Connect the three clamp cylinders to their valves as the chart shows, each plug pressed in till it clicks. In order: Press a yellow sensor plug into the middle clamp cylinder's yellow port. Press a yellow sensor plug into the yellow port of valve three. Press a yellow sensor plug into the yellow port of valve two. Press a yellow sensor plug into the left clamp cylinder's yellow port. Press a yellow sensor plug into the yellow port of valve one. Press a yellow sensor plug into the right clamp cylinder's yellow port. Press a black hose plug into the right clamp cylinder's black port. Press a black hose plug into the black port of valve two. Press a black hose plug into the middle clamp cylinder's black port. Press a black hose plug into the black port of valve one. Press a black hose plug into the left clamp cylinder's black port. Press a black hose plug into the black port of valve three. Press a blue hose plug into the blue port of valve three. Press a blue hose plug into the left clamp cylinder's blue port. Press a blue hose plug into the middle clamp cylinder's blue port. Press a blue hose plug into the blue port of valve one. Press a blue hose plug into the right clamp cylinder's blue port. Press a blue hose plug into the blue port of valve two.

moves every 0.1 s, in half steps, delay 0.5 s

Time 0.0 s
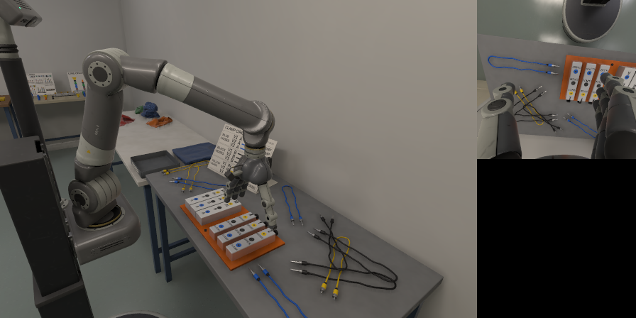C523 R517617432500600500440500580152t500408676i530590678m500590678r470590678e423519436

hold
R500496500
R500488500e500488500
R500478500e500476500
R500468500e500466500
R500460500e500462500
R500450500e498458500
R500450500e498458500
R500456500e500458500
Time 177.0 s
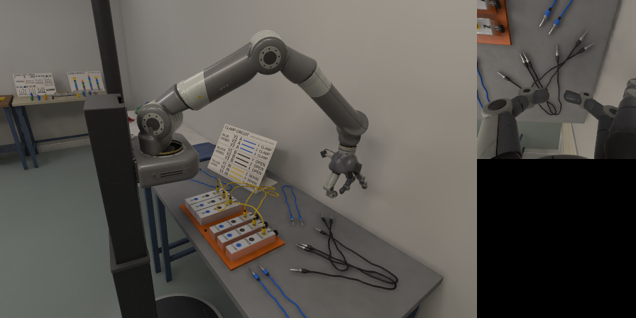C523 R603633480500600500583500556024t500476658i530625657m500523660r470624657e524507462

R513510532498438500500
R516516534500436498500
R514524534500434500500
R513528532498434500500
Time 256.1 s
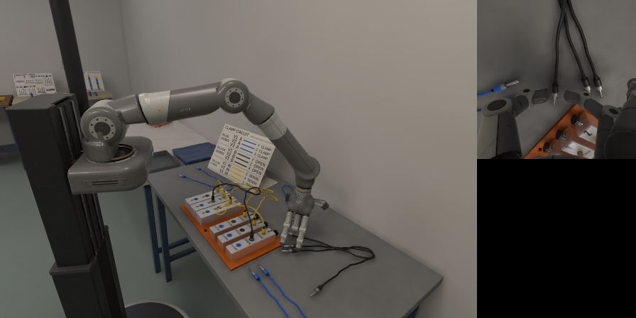C523 R570678481499600498458497409024t500475658i530625656m500523660r470624657e499540473

hold
hold
hold
hold
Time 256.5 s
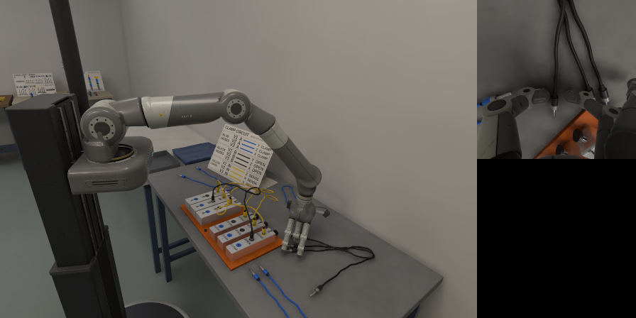C523 R571685481499600497457497410024t500475658i530625656m500523660r470624657e501548473

hold
Rt500505500m500495500
hold
Rm500495500
Rt500504500m500495500
Rt500503500m500495500
Rt500503500m500495500
Rt500504500m500495500
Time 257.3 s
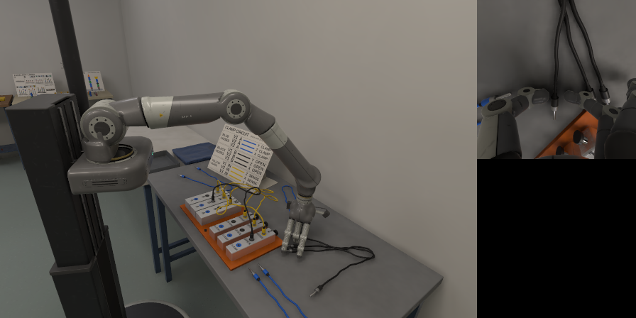C523 R572685481499600497457497410020t500477658i530625656m500521660r470624657e501549473

Rt500504500m500495500
Rt500504500m500495500
Rt500505500m500495500
Rt500502499
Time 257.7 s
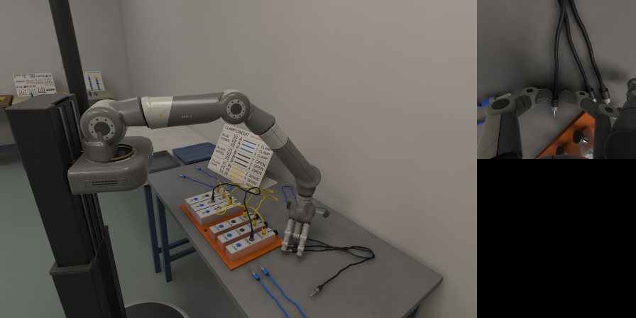C523 R572685481499600497457497410011t500481658i530625656m500515660r470624657e501549473

Rt500505496i500498502m500491494r500497502
Rt500511492i500495504m500482487r500493506
Rt500517488i500493506m500473480r500493506
Rt500517489i500492506m500474481r500492506
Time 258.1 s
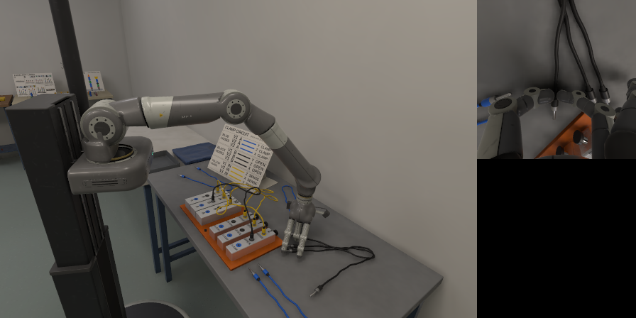C523 R572685481499600497457497410002t500484659i530625656m500510660r470624657e501549473

Ri500492506r500492506
Ri500492506r500492506
Ri500492505r500492505
Ri500492505r500492505
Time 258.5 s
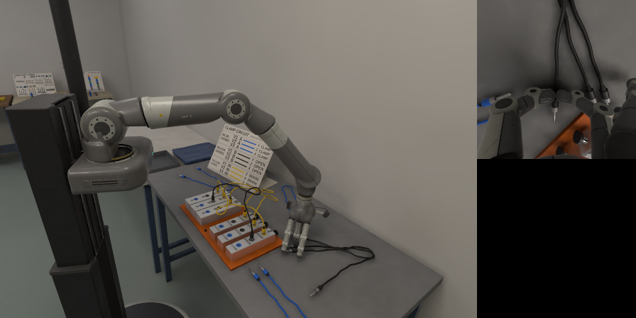C523 R572685481499600497457497410000t500486658i530623658m500509661r470622659e501549473

Ri500492505r500492505
Ri500493504r500492505
Ri500493504r500492505
Ri500492504r500492504
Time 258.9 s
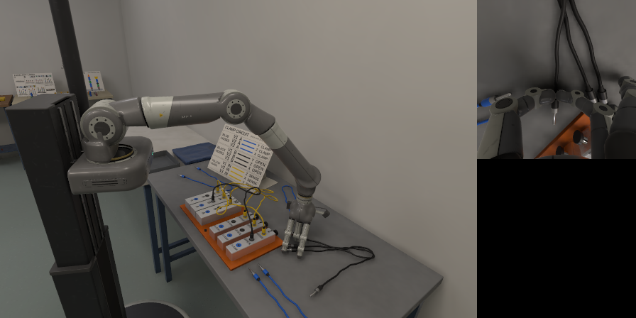C523 R572685481499600497457497410000t500486658i530614665m500509661r470613666e501549473

hold
R500496502i500494503
R501486504i500494503r500493503
R500472502i500495503r500493503
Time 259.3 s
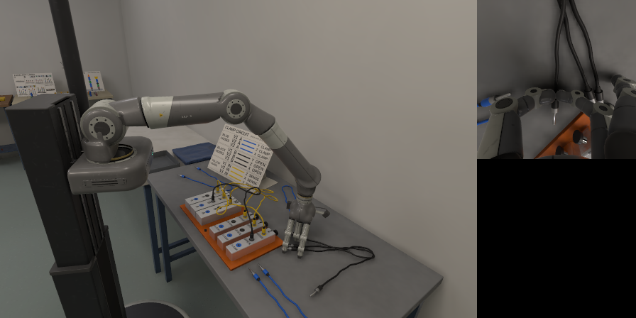C523 R571685480499600497457497410000t500486658i530605671m500509661r470606671e501548473

R500456500
R500446500
R500446500
R500454500
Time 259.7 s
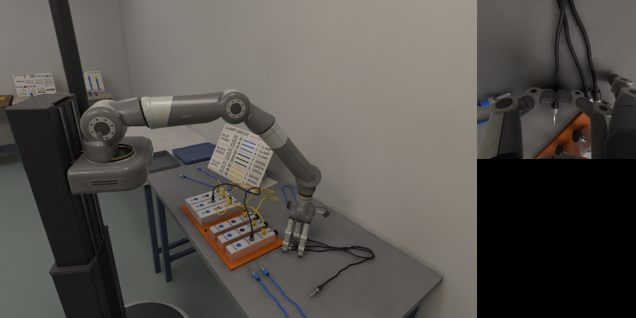C523 R571685480499600496457496410000t500486658i530600673m500509661r470602673e501548473

R500464500
R500478500
R500490498
hold
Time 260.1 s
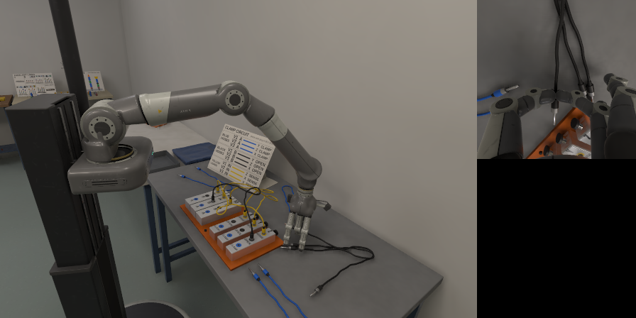C523 R571676481499600497457497410000t500486658i530595676m500509661r470595676e499540473

R500500500
hold
hold
hold
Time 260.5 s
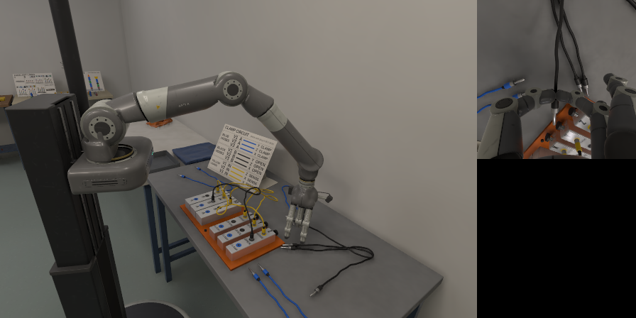C523 R572668481499600497457497410000t500486658i530595676m500509661r470595676e498534473

R504480497e500490490
R509458494
R517436491
R522422488502498502500
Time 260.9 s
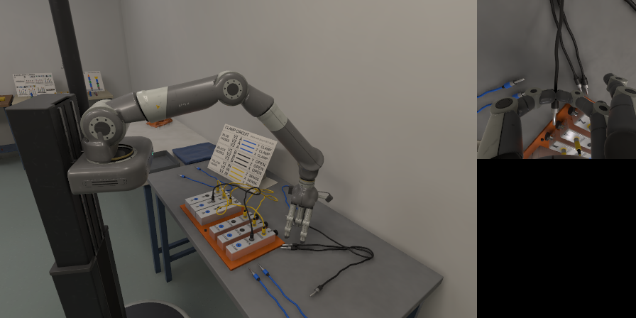C523 R572668481499600497457497410000t500486658i530595676m500509661r470595676e498534473

R526412488502498500500
R526408486
R526406486502498498500
R526406486502498498500
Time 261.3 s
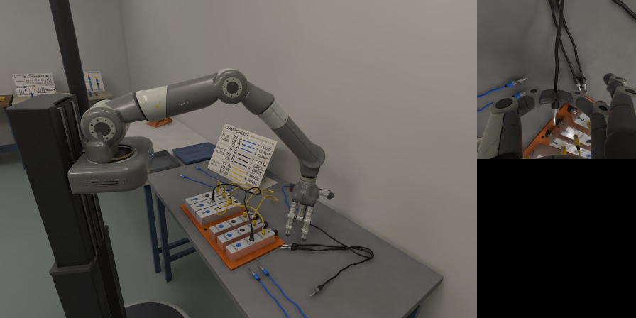C523 R573663480499600497457497410000t500486658i530595676m500509661r470595676e497531472

R524406486501498496500
R524406486501496496500
R520404485501496494500
R518404485501496494500
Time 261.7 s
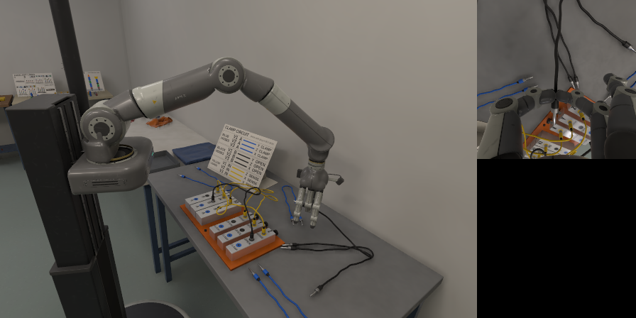C523 R578645477500600498458498409000t500486658i530595676m500509661r470595676e495523469

R514404488499494494500e479460485
R513404490499494492500
R510402488499494492500
R506402489498492490500
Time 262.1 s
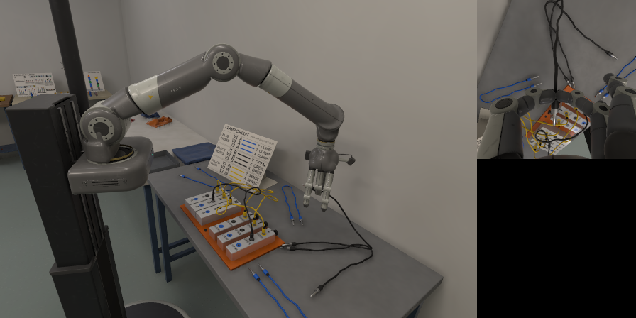C523 R583624475503600500460501408000t500486658i530595676m500509661r470595676e491514467

R504402489498492490500
R504402489498492490500
R506402489498492488500
R506404487498492488500
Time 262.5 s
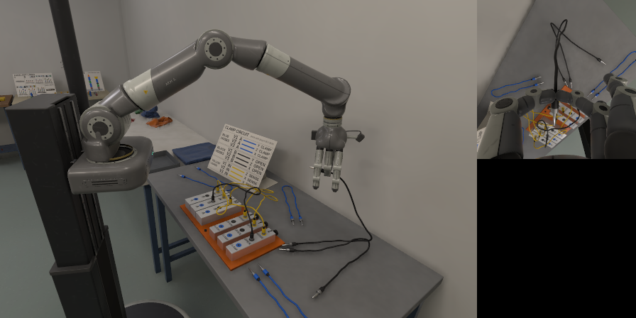C523 R587603472509600500464503407000t500486658i530595676m500509661r470595676e486505464

R504402487498492488500
R504402489498492488500
R504402489500492486500
R502404489500492486500
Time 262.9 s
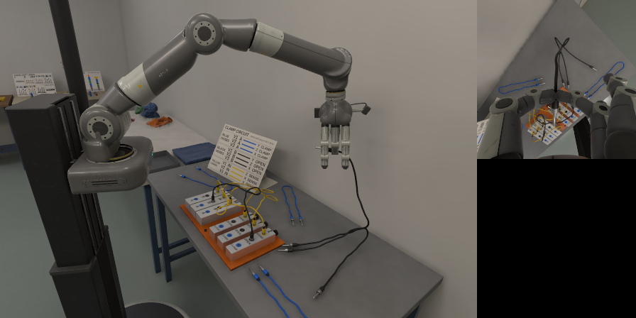C523 R588581469517599499470505405000t500486658i530595676m500509661r470595676e480496463

R502406488500494486500
R504412489500494486500
R505424491500494488500
R503438491500496490500
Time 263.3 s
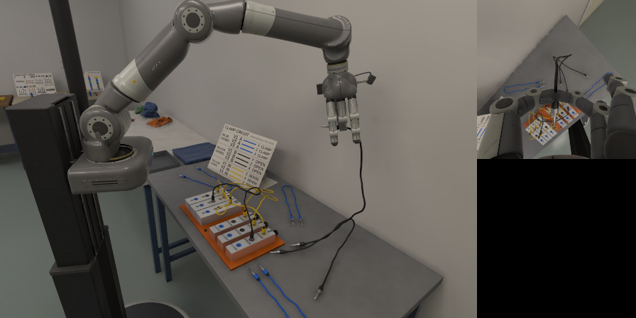C523 R590556466528596500477506403000t500486658i530595676m500509661r470595676e471487460

R501454494501496492500
R501466496
R502482498500500498500
R502496500500500498500
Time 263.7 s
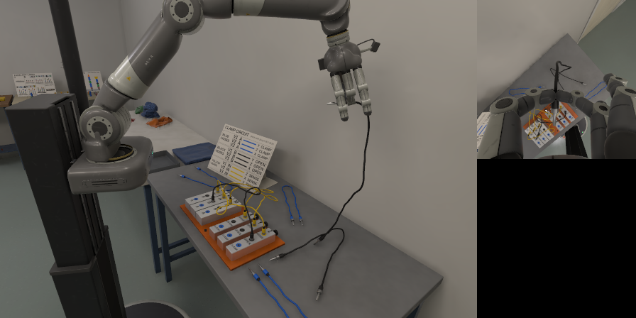C523 R591538464537593501483508402000t500486658i530595676m500509661r470595676e467483459

hold
hold
hold
hold
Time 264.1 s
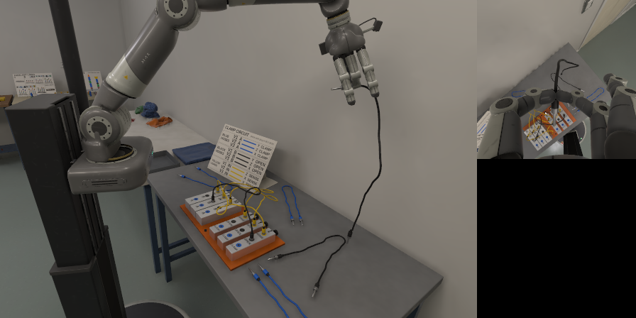C523 R591527463542591502486509401000t500486658i530595676m500509661r470595676e465481458

hold
hold
hold
hold
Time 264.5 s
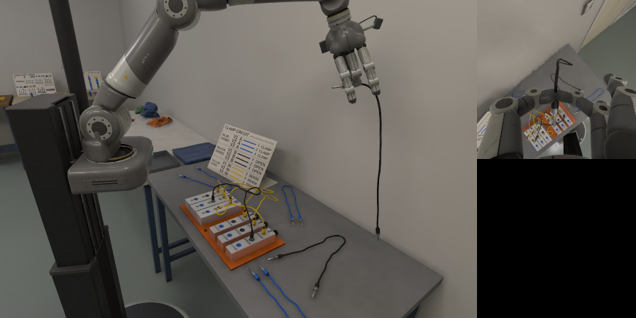C523 R591527463543590502486509401000t500486658i530595676m500509661r470595676e465481458

hold
hold
hold
hold
